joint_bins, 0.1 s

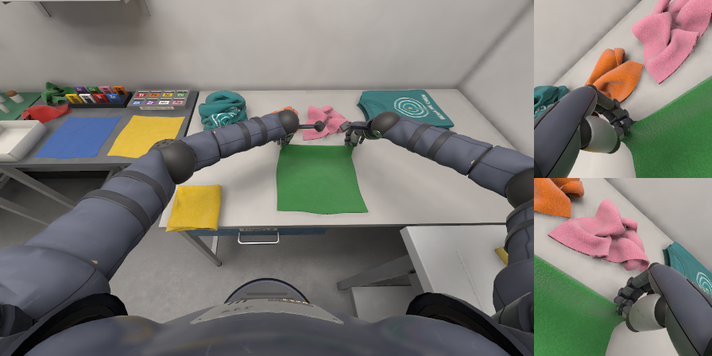R joints 68 51 -87 81 50 -46 48, 653 -320 869, 2 0 -100, 100 -4 2, 0, tips 14 48 121, 21 58 126, 4 56 125, -12 51 122, -27 53 110. L joints 68 -1 -85 57 34 -64 67, 661 -74 868, 2 -1 -100, -100 3 -2, 0, tips 16 -49 120, 22 -58 126, 5 -56 125, -12 -50 122, -28 -52 109. Torso joints 728. Base. Head 0 56. Camera 121 -1 1427, 56 0 -83, 0 -100 0

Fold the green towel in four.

129 134 129 139 125 125 132 0 128 128 128 128 128 128 128 128 128 128 128 128 128 128 128 131 133 125 142 128 121 135 0 128 128 128 128 128 128 128 128 128 128 129 128 128 128 128 128 128 128 128 128 128
